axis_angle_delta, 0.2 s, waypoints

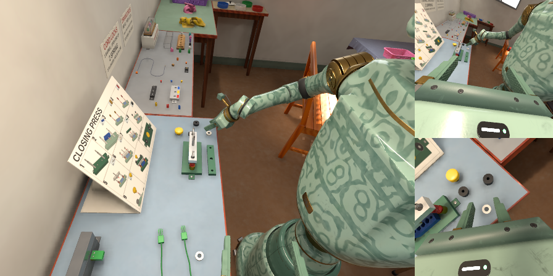R 395 -457 55, 56 -32 -77, -50 -86 0, 43. L 358 171 315, -14 -97 -18, -99 12 10, 110. Base. Camera 503 326 738, -10 -71 -70, -99 4 10

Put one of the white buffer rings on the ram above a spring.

right position: -0.1 -0.1 -0.5; rotation: -0.90 0.43 -0.03 0.1
left position: 0.0 0.0 0.0; rotation: -0.99 0.12 -0.04 0.2
base: 0.0 0.0 0.0
